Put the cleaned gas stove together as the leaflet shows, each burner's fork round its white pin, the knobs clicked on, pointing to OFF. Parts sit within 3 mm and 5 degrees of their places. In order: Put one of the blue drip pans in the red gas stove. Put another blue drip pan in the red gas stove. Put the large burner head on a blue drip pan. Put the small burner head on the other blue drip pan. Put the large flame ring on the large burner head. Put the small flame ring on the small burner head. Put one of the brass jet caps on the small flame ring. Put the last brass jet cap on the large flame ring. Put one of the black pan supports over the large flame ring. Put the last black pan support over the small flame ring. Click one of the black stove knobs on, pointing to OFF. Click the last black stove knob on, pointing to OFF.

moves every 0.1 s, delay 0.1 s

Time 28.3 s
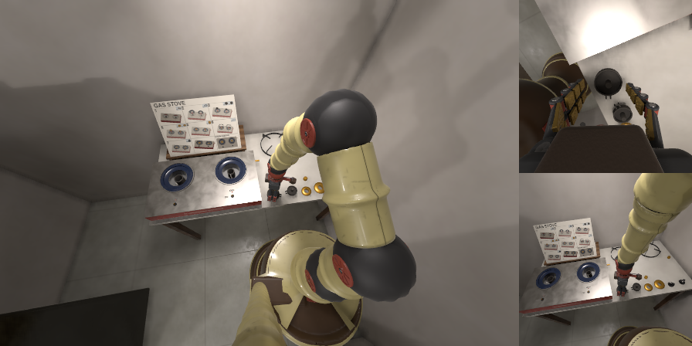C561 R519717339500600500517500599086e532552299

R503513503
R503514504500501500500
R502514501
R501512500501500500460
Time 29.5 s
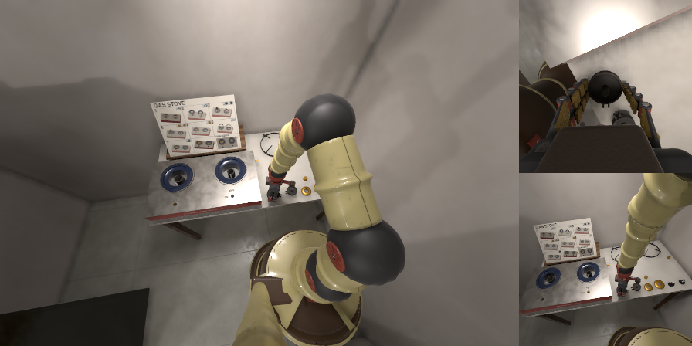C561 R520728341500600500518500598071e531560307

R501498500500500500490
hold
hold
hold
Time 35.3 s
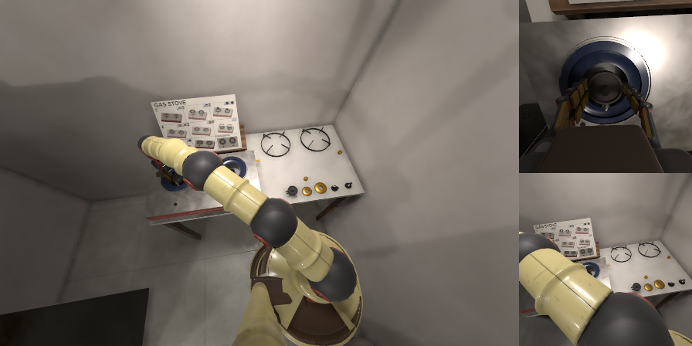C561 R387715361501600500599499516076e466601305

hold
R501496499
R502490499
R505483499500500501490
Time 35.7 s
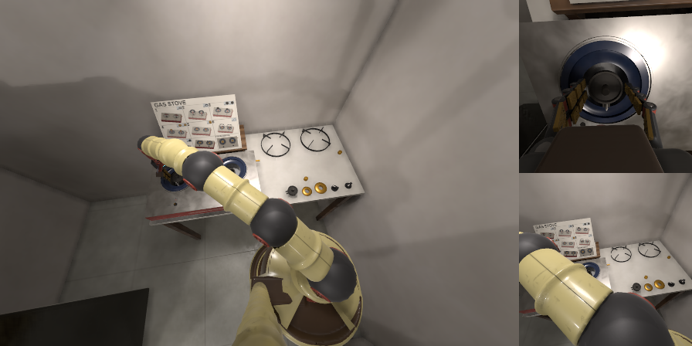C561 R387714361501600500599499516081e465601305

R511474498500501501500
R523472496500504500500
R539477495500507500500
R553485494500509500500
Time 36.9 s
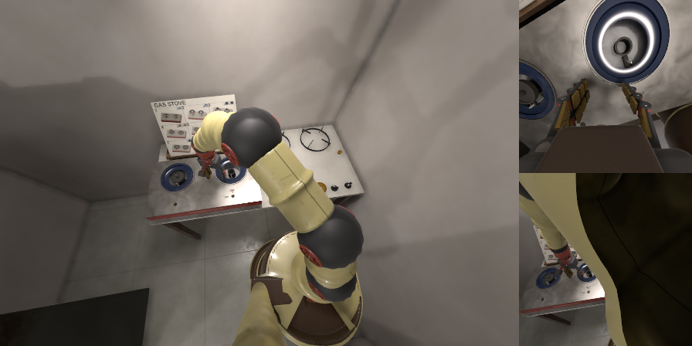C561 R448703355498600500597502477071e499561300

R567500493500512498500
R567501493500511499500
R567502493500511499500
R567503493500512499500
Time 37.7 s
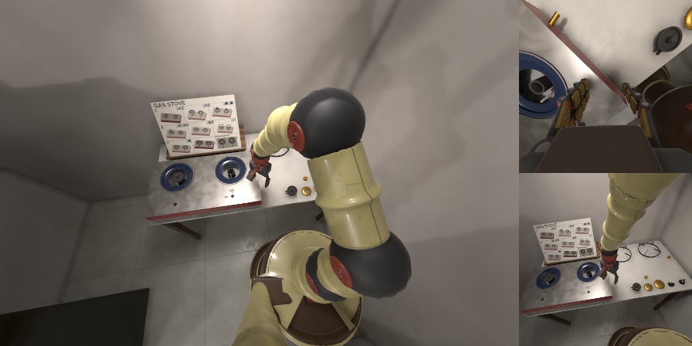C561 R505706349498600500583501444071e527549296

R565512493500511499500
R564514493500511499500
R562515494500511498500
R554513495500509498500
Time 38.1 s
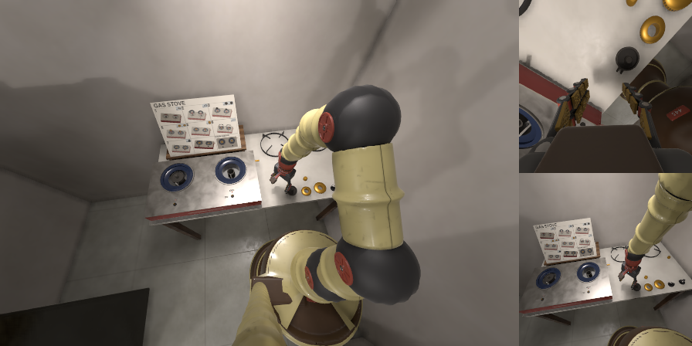C561 R532712346498600500573501431071e539550298

R539510496500506498500
R524506497500504498500
R511502499
hold
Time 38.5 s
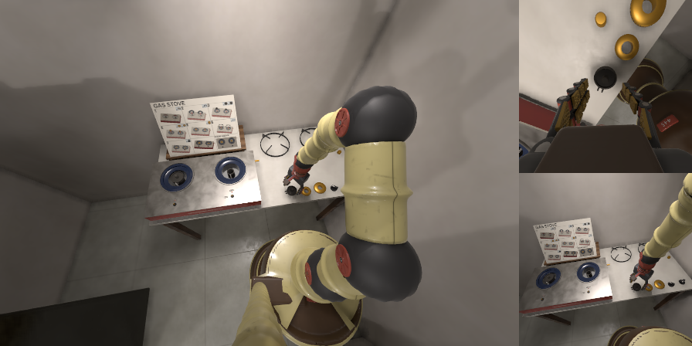C561 R546716345499600499566500425071e547552301

hold
hold
hold
hold
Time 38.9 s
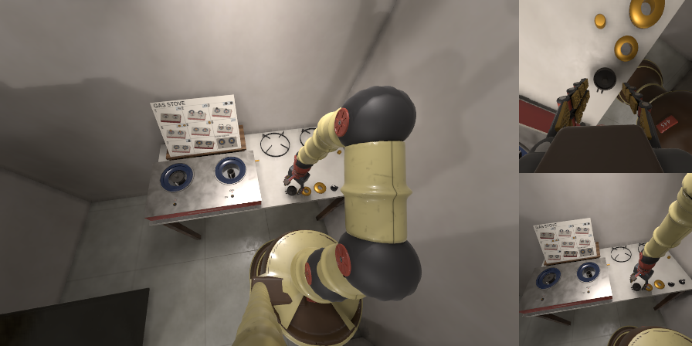C561 R547716345500600499566499425071e548552301

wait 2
R503505501
R504513502
R503520502
R502521501501501500460
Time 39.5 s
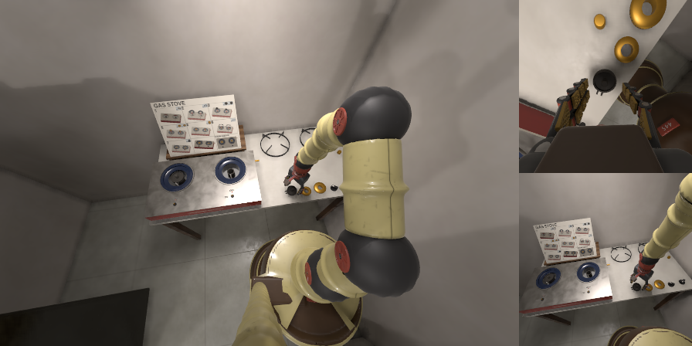C561 R547719346500600499566499425071e548554304

R502516499501501500460
R501508499501500501460
R501502499
R501500498500500500460
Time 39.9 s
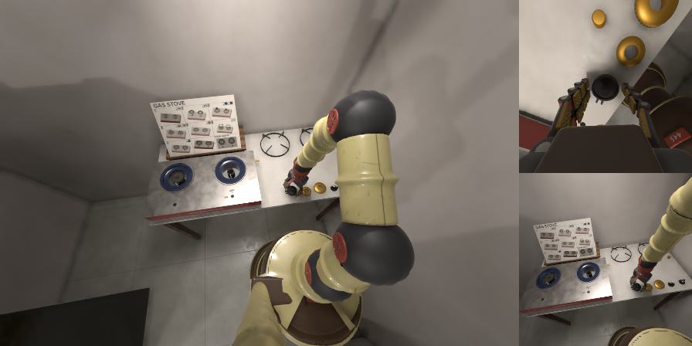C561 R548727346500600500566500425065e548560309

R501499499500500500460
R500499499500500500490
R500499499500500500490
R500499499500500500490
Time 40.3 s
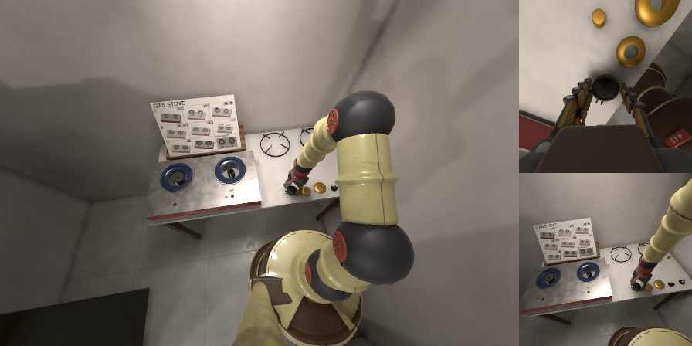C561 R548727346500600500566500425057e548560309

hold
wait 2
R501499499
hold
hold
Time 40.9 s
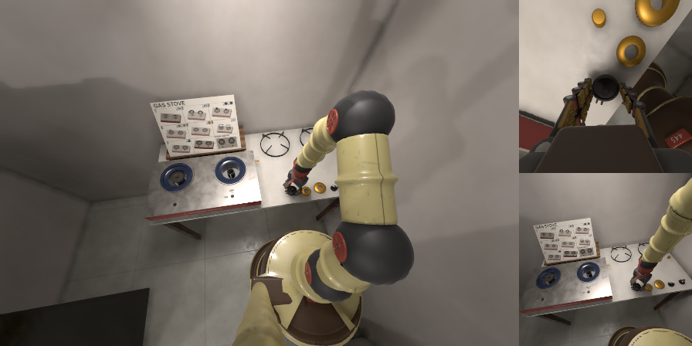C561 R548727346500600500566500425057e548560309

R498494500500498500500
R494487501500496500500
R483477505500492500500
R472470508500487500500
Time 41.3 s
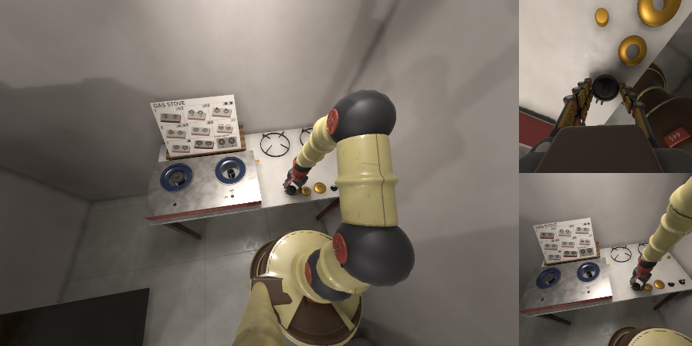C561 R546725346500600500568500427057e547558308

R460467512500482500500
R452466515500478501500
R448466516500477501500
R448468516500476501500
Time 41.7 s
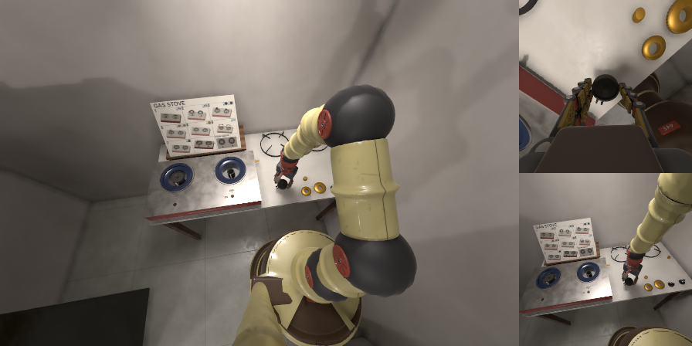C561 R530712352501600500584499446057e539551301

R447472516500475501500
R446476516500475501500
R443483517500474501500
R441489517500473501500
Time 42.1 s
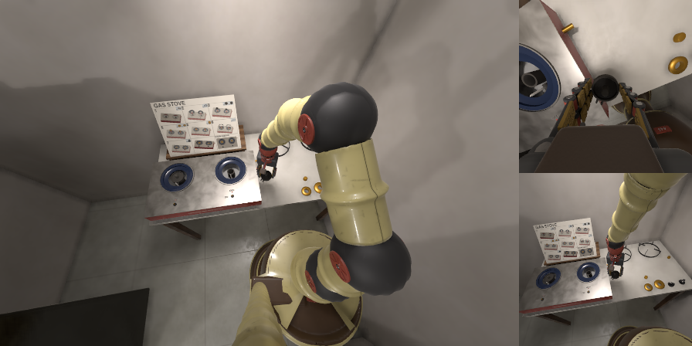C561 R507701359501600500598499480057e529549298

R441493518500472501500
R441495518500472501500
R441498517500473502500
R444502516500474502500
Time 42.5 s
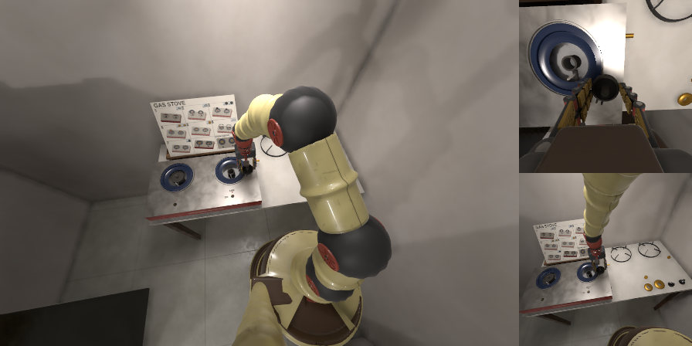C561 R482698366501600499598499521057e517553302

R454510513501479501500
R466515510501484501500
R481515505501490501500
R492510502
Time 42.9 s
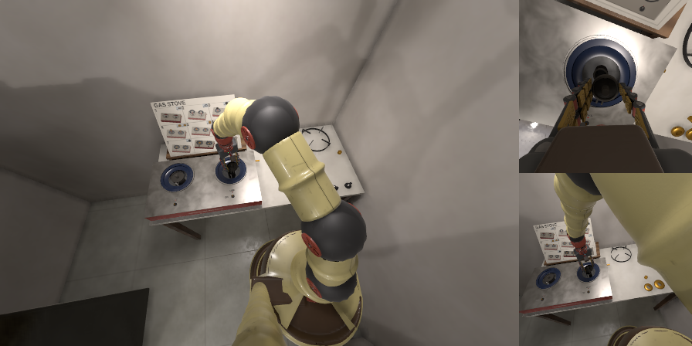C561 R462703372501600499586499551057e506562308

R499504500500499502500
hold
R501499499500500500500
R501499499
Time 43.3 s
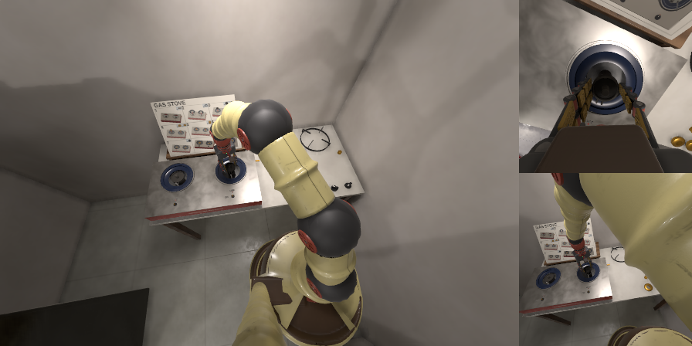C561 R460706373499600499584501554057e505565310

hold
hold
R501499498
R500501498
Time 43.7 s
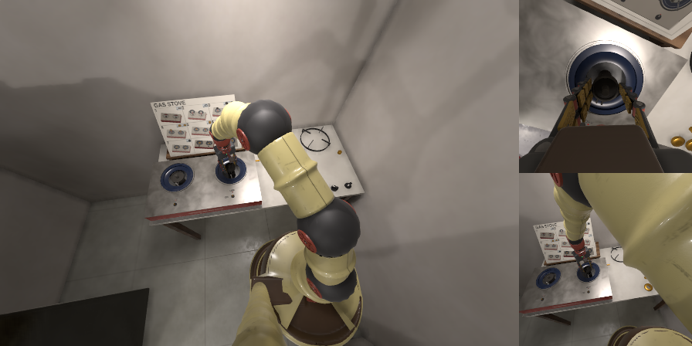C561 R460706373500600500584500554057e505565310

R500505498
R501509499
R501512499
R501512499
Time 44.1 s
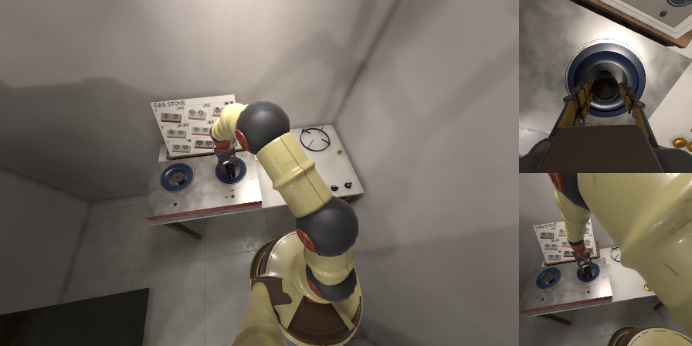C561 R460709373500600499584500554057e504567311

R501508499
R501504499
R501500499
hold
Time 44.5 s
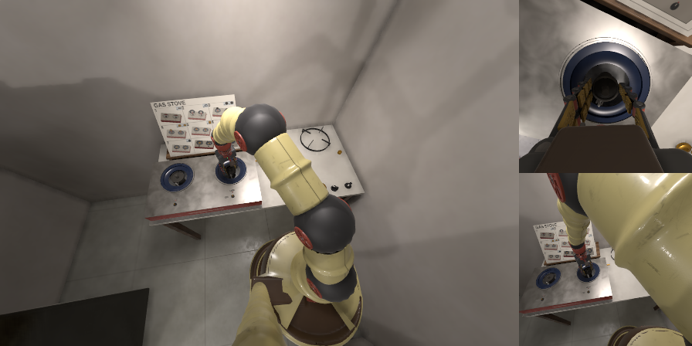C561 R460714372500600499584500554057e503569312

hold
R501500499500499500510
hold
hold
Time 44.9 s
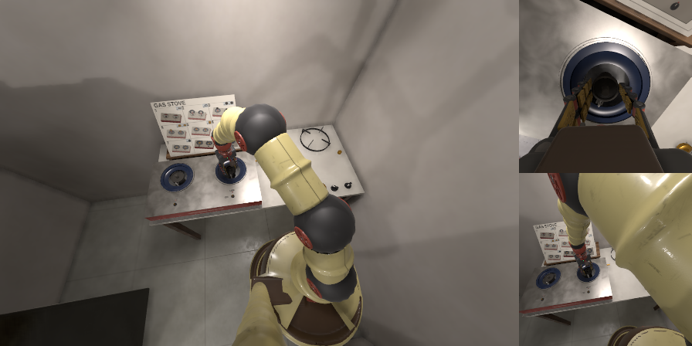C561 R459714373500600499584501555057e503570312

hold
hold
hold
R500493499
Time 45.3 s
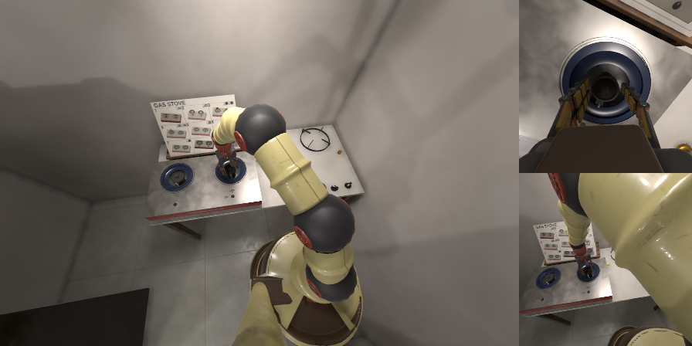C561 R460715373500600499584501555067e502570312

R501487499
R505479499500500500519
R513473497500498500500
R527474495500495500500
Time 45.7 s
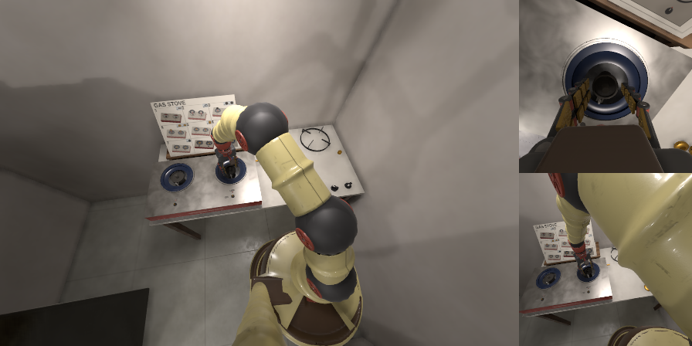C561 R460710372500600499583500555067e504567311

R544481492500491500500
R557490490500488500500
R563497490500487500500
R565503489500487499500
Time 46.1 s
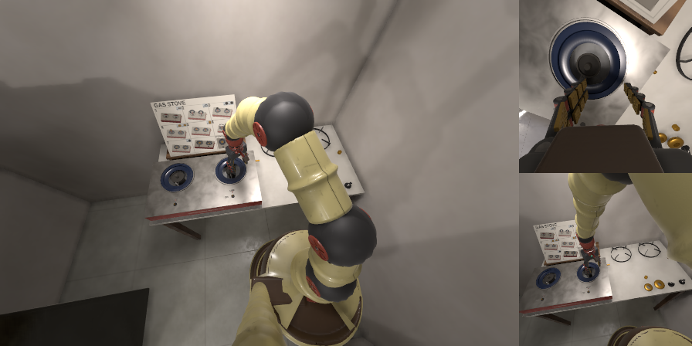C561 R477702370499600500576501565082e515557306

R565507490500487499500
R565509489500486499500
R566510489500486498500
R566512489500487498500
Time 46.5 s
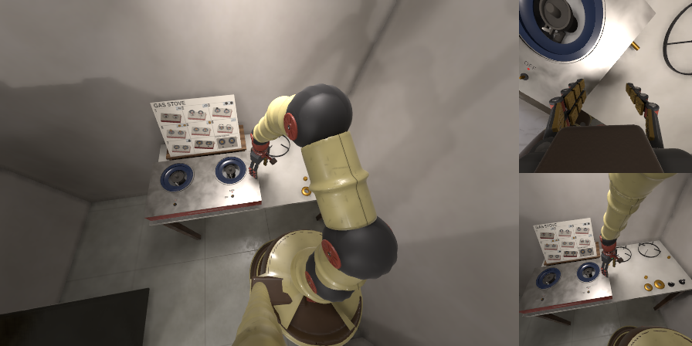C561 R505705366498600500561501579086e528553304

R565513489500487499500
R565513489500487499500
R565514489500487498500
R566514489500486498500
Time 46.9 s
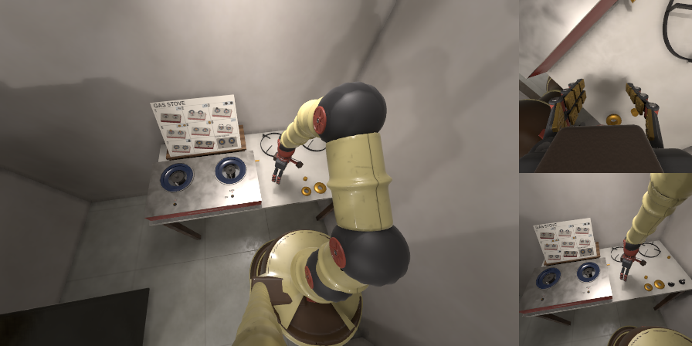C561 R532711362499600500544501590086e541553305

R566514490501486499500
R566514489500487499500
R565514488500487498500
R564514490500487498500
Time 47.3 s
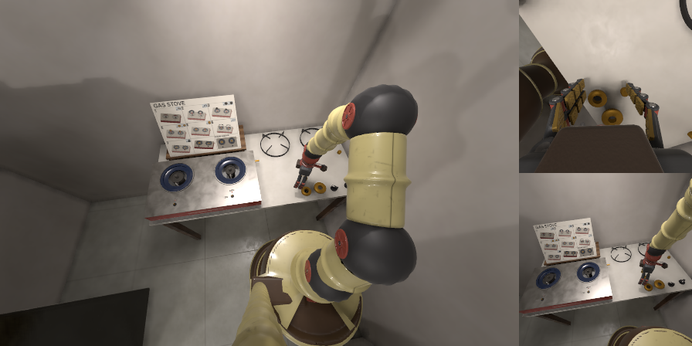C561 R560718357498600499524501597086e556556308

R561513490500488498500
R551511492500490498500
R536507494500493498500
R521503496500496499500
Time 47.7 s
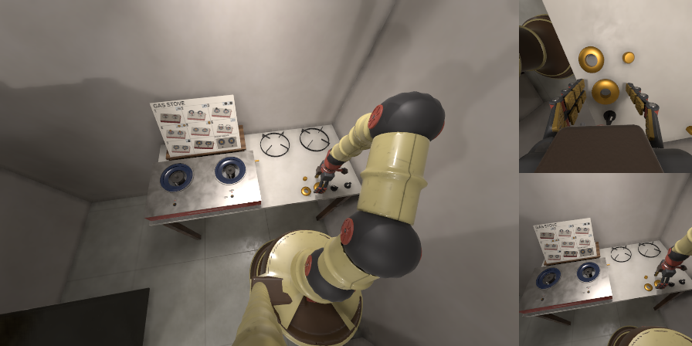C561 R585724353499600500506501600086e570561309

R508501498
hold
hold
hold
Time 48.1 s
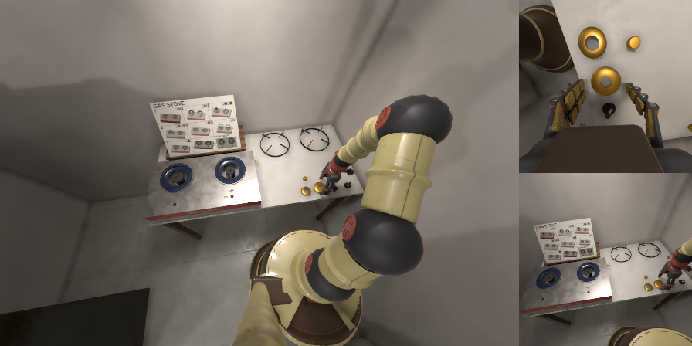C561 R590725352499600499503501600086e574562309

hold
hold
R499498499
hold
hold
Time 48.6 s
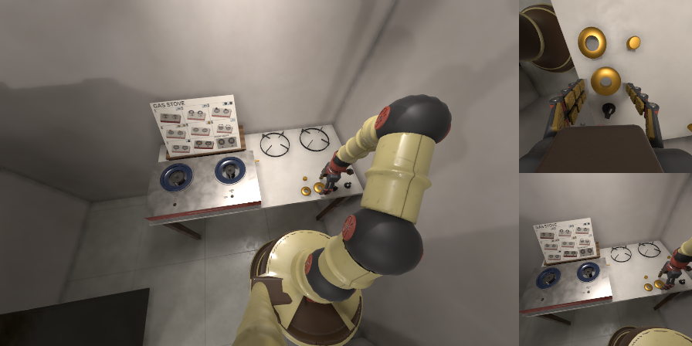C561 R590725352500600499503501600086e573562309

hold
R498503500
R497508500
R497512500
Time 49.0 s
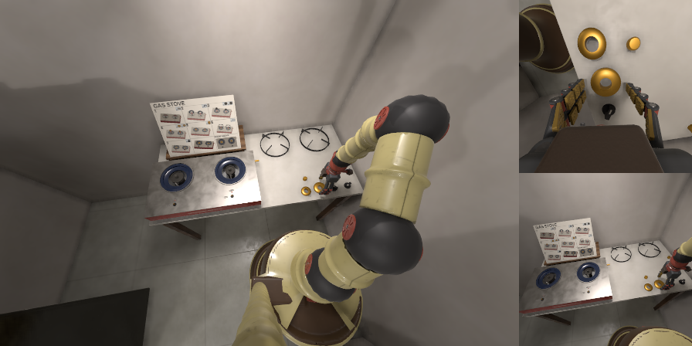C561 R590726353500600499503501600086e573562310

R498514500501500499460
R499511499501500499460
R500505499501500500460
R500501499
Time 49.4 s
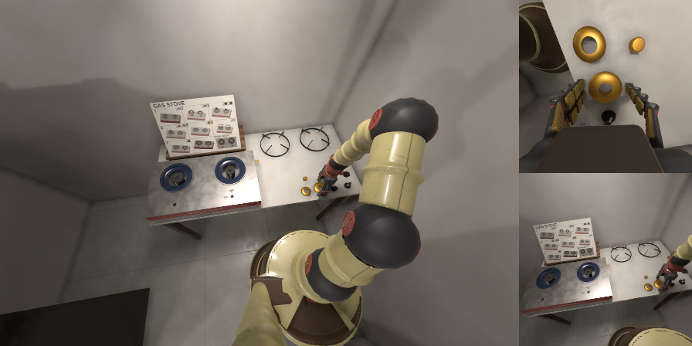C561 R589732353500600500503500600086e574566312

hold
R500499499500500500460
R500498499500500500460
R499498499500500500490
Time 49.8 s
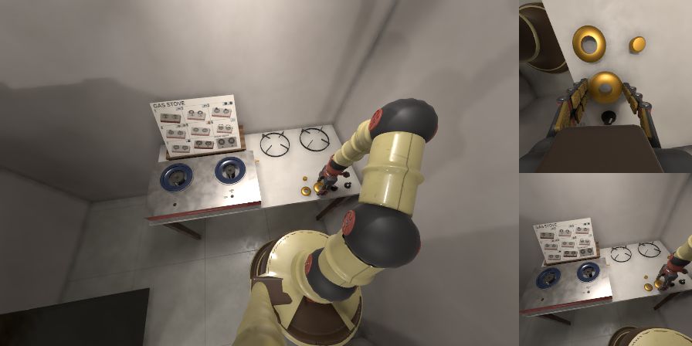C561 R589732353500600500503500600071e574567313

R499499499500500500490
R500499499500500500490
hold
hold
hold
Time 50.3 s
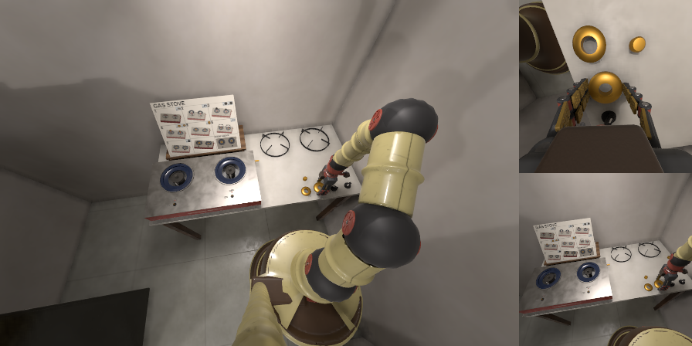C561 R589732353500600500503500600070e574567313

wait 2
R497492500
R492485500
R480477500500502500500
R467473500500504500500
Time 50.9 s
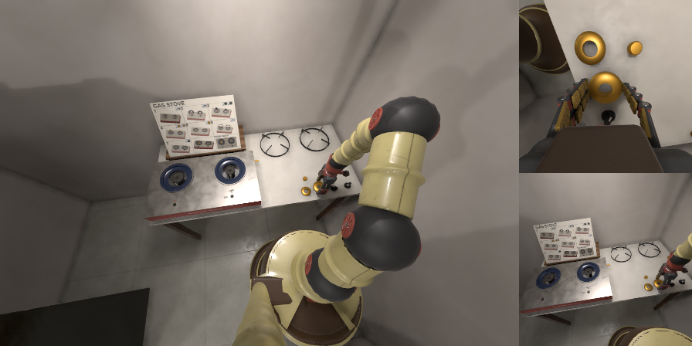C561 R586729352500600500503500600070e572565311

R452474502500505500500
R442478502500506501500
R438482502500506501500
R437483502500506501500
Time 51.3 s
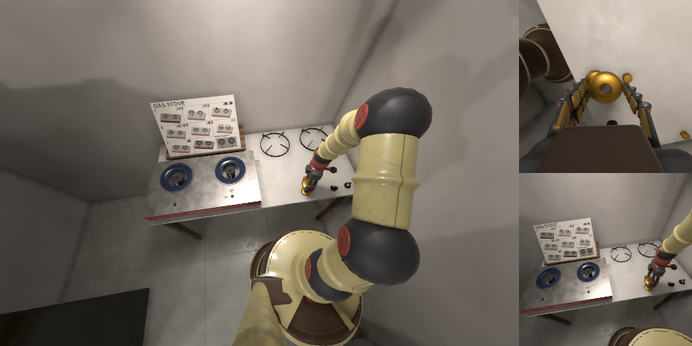C561 R566719354501600500512500599070e560557307

R437484502500507501500
R437484502500507502500
R437483502500507502500
R437483502500507502500
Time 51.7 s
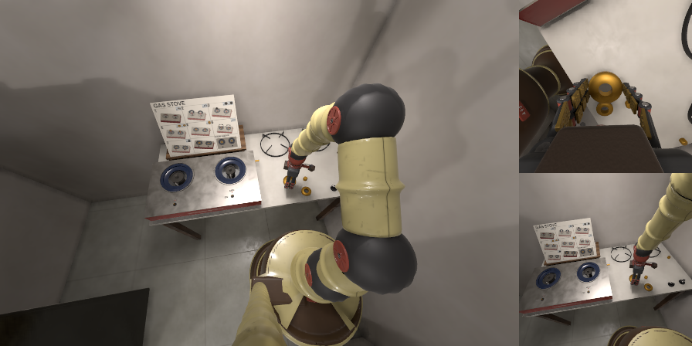C561 R539712355502600501522499598070e545552303

R437484502500506502500
R438484502499506502500
R438485502499507502500
R437486502500507502500
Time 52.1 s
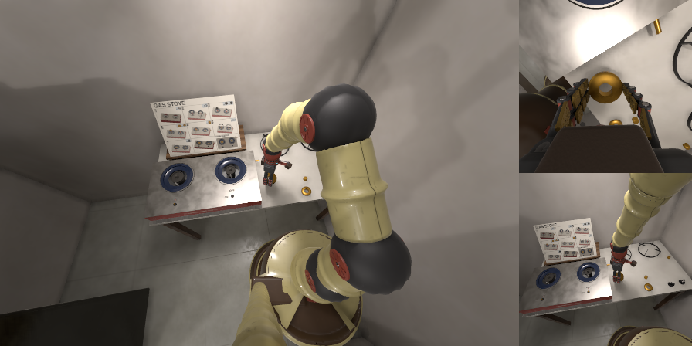C561 R512706356501600500532500595070e532550300

R436487502500507501500
R437489502500507501500
R436490503500507502500
R436492502500507502500
